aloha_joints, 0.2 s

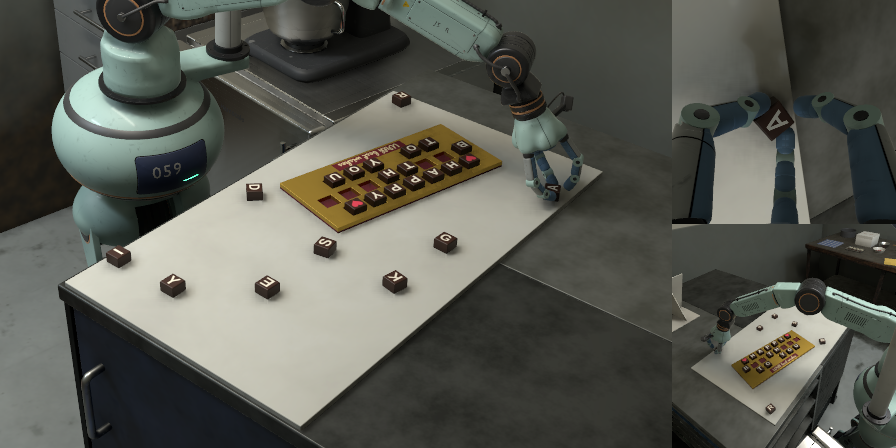R joints -39 62 49 -1 40 57, 612 501 957, 32 29 -90, 91 -35 21, 26, tips 0 -22 147, 15 9 145, -19 13 146. Torso joints 322. Base. Camera 1744 -713 1962, -69 46 -56, 54 84 3
[-0.674, 1.089, 0.854, -0.013, 0.699, 0.990, 0.18, 0.000, -0.022, 0.147, 0.015, 0.009, 0.145, -0.019, 0.013, 0.146, 0.322, 0.000, 0.000, 0.000]

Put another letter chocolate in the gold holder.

[-0.671, 1.059, 0.851, -0.004, 0.744, 0.954, 0.08, 0.000, -0.018, 0.146, 0.016, 0.009, 0.144, -0.015, 0.008, 0.144, 0.322, 0.000, 0.000, 0.000]
